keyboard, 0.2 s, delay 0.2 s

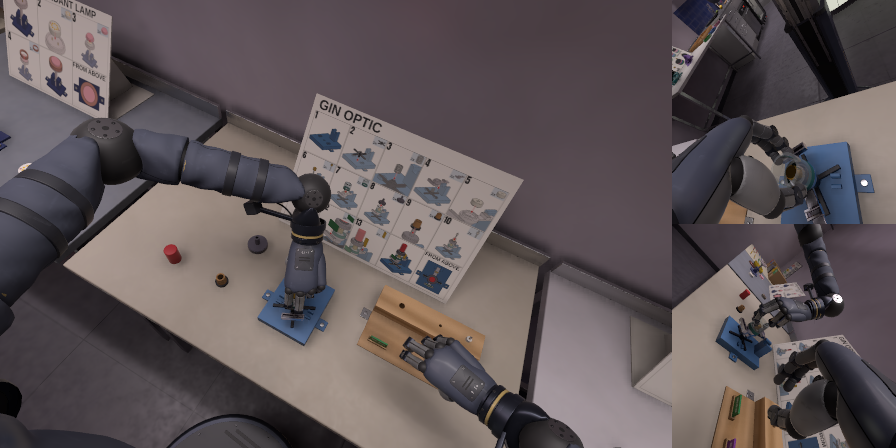R 218 615 145, -14 87 46, -74 -40 53, 24, tips 15 27 124, 24 66 126, 6 66 126, -10 40 66, -21 39 60. L -5 664 283, 0 100 0, 1 0 100, 34, tips 21 -21 125, 24 -71 126, 5 -70 125, -10 -43 56, -22 -42 50. Camera 1647, 10 82 57, 99 -12 0

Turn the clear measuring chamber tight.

R> x1 L> z9 thumb 0 3 0 index 1 -3 0 middle 0 -3 0
